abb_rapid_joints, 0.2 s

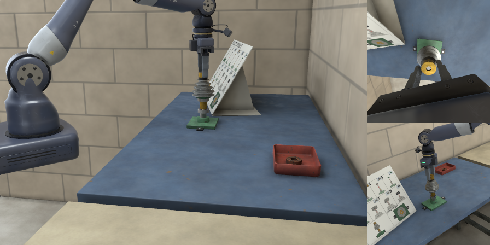R joints 8 46 55 0 78 14, 621 -76 186, 1 0 -100, -37 -93 0, 42. Torso joints 472. Base. Camera -176 -1168 382, 53 81 -27, 84 -55 -1
MoveAbsJ [7.8,45.5,55.5,0.2,78.4,13.9], vmax, fine, tool0;
g_MoveTo 41.8;
Set_torso [472.0];
Set_base [0.0,0.0,0.0];

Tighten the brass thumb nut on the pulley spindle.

MoveAbsJ [7.8,45.6,55.3,0.1,78.5,13.9], vmax, fine, tool0;
g_MoveTo 1.8;
Set_base [-0.1,-0.2,0.0];
